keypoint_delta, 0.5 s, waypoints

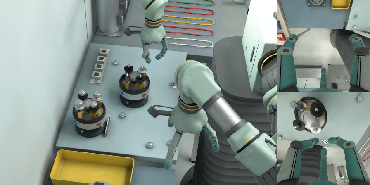R 65 1093 1310, 0 100 0, 46 0 89, 30, tips 0 -23 146, 20 11 146, -20 11 146. L 138 937 761, 0 100 0, -40 0 92, 142, tips 0 82 147, 71 -41 147, -71 -41 147. Base. Camera 1266, 1 70 71, 100 -2 0

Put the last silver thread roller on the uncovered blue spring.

R593603523494500499507500502t500500501i501500500m499500500 L499500500500501500500500500 B500500500
